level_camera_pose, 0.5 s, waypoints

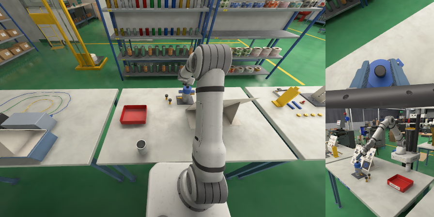R 216 535 760, 36 69 63, 86 1 -51, 39. Base. Head 0 49. Camera 1604, 0 75 66, 100 0 0
R554634440536569563586501449039 B500500500 E500500

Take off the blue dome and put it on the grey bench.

R554642440
